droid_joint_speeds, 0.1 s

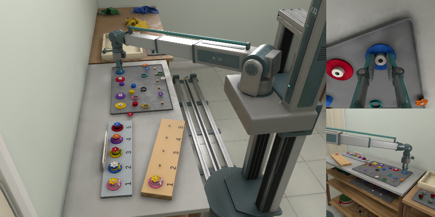R joints 46 83 219 221 0 -83 -28, 675 -637 27, 0 0 -100, -30 -95 0, 22. Torso joints 656. Base. Camera 602 1054 944, -10 -80 -59, -99 13 0

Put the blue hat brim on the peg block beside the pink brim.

[0.00, 0.06, -0.003, -0.003, 0.00, -0.06, 0.00, 1.00, 0.000, 0.000, 0.000, 0.00]
